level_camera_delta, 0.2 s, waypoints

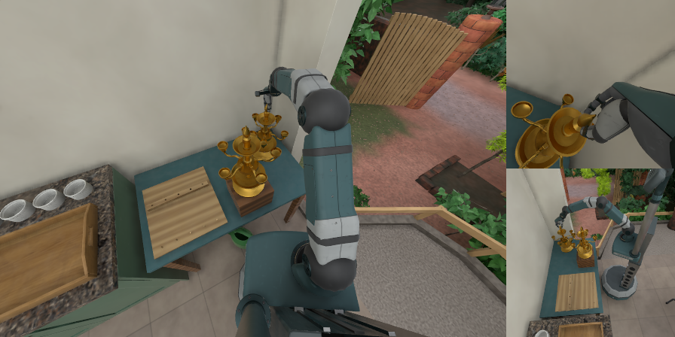R 72 540 740, -1 100 0, -12 0 99, 10, tips 10 29 124, 20 64 125, 7 45 70. Base. Head 3 56. Camera 895, 0 83 56, 100 0 0

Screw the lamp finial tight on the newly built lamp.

R500500500500500500490t509512497i497488497m500500499 B500500500
